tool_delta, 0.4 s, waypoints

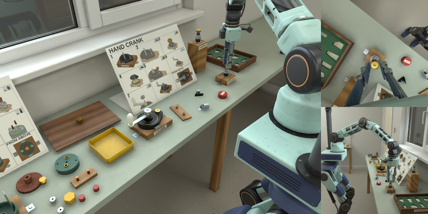R 313 573 1166, 1 100 0, 8 0 -100, 32. Camera 1418, -2 58 81, 100 3 0

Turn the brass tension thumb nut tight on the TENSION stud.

R500500501499500402500
